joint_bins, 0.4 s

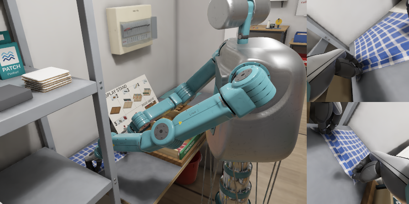R joints 46 -1 -61 56 0 -67 72, 557 -29 16, 0 0 -100, 97 -25 0, 0, tips 15 40 124, 21 53 126, 5 47 125. L joints 55 4 -50 31 32 -37 14, 642 131 14, -1 0 -100, -98 20 1, 0, tips 17 -50 123, 21 -63 124, 5 -45 124. Torso joints 387. Base. Camera 214 899 742, 17 -89 -42, -99 -17 -4

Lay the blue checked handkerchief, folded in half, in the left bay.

128 130 129 137 129 121 126 0 128 128 128 128 128 128 128 128 128 127 133 128 142 125 119 134 0 128 128 128 128 128 128 128 128 128 128 128 128 128
